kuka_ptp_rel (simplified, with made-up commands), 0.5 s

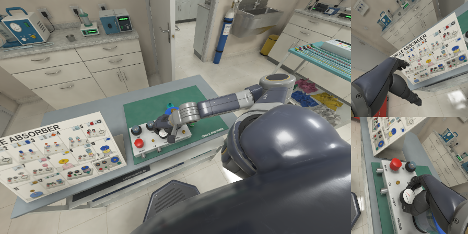R joints 65 81 -114 127 44 -46 42, 373 -128 92, 0 0 -100, 80 60 0, 43, tips 15 18 124, 24 75 125, 6 76 125, -10 43 56, -22 42 51. L joints -91 -67 146 124 83 -114 16, 319 370 309, 0 0 -100, -100 0 0, 96, tips 15 12 123, 21 -106 124, 4 -106 125, -13 -107 122, -28 -104 102. Torso joints 557. Base. Head -30 54. Camera 96 -36 629, 51 -30 -81, -50 -86 0

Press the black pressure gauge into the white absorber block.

R: PTP_REL {A1 -0.32, A2 0.37, A3 -1.00, A4 -0.28, A5 -0.72, A6 0.83, A7 0.62}
R: GRIP(27.6)
L: PTP_REL {A1 -0.04, A2 -0.12, A3 0.08, A4 -0.06, A5 0.09, A6 -0.03, A7 0.06}
